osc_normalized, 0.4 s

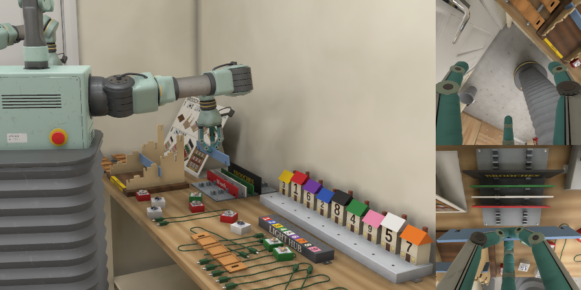R 440 -521 155, 5 -11 -99, -98 17 -7, 0, tips 0 -6 145, 5 3 145, -10 7 146. L 614 69 340, 0 0 -100, 0 -100 0, 142, tips 0 82 147, 71 -41 147, -71 -41 147. Base. Camera -1553 -318 666, 96 -11 -24, -11 -99 1

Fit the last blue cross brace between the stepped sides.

[0.311, 0.374, 0.294, 0.071, 0.050, -0.014, 0.49, 0.000, 0.000, 0.000, 0.000, 0.000, 0.000, 0.000, 0.000, 0.000, 0.002, 0.001, -0.002, 0.000, 0.000, 0.000, -1.00, 0.000, 0.000, 0.000, 0.000, 0.000, 0.000, 0.000, 0.000, 0.000, 0.000, 0.000, 0.000]
